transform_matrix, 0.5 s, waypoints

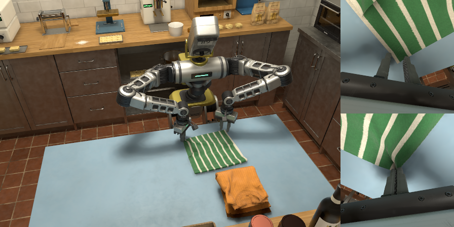R 307 -148 834, 0 0 -100, 76 -65 0, 2. L 287 96 848, 0 0 -100, -64 -76 -1, 28. Base. Camera 1450 -397 1932, -78 12 -62, 18 98 -2
right matrix: 0.650 0.760 -0.001 0.307 0.760 -0.650 0.005 -0.148 0.003 -0.004 -1.000 0.834; gripper: 0.002
left matrix: 0.765 -0.644 0.005 0.287 -0.644 -0.765 0.003 0.096 0.001 -0.006 -1.000 0.848; gripper: 0.028
base: 0.000 0.000 0.000

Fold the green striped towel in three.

right matrix: 0.648 0.762 0.006 0.307 0.762 -0.648 -0.006 -0.148 -0.001 0.008 -1.000 0.831; gripper: 0.000
left matrix: 0.761 -0.649 0.001 0.285 -0.649 -0.761 0.000 0.094 0.001 -0.001 -1.000 0.839; gripper: 0.031
